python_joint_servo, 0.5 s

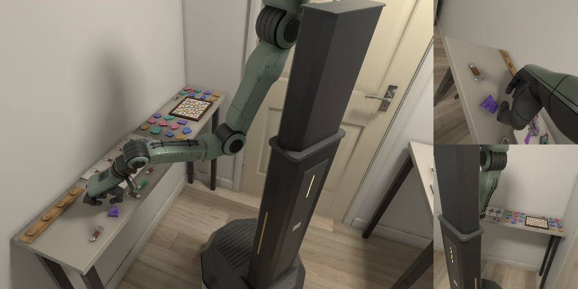R joints -84 17 88 -21 -70 15, 208 605 34, 19 -4 -98, 40 92 4, 11, tips 22 35 128, 23 78 130, 7 52 89, -13 48 80. Torso joints 714. Base. Camera -522 680 787, 64 -48 -60, -58 -81 3
arm.servo_j([-1.466, 0.303, 1.540, -0.366, -1.229, 0.261])
arm.gripper.move(0.011)
arm.move_thumb(0.022, 0.035, 0.128)
arm.move_index(0.023, 0.078, 0.130)
arm.move_middle(0.007, 0.052, 0.089)
arm.move_ring(-0.013, 0.048, 0.080)
torso.move(0.714)
base.move(0.000, 0.000, 0.000)

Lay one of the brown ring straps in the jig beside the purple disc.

arm.servo_j([-1.666, 0.503, 1.211, -0.670, -1.413, 0.802])
arm.move_middle(0.007, 0.052, 0.090)
arm.move_ring(-0.013, 0.049, 0.080)
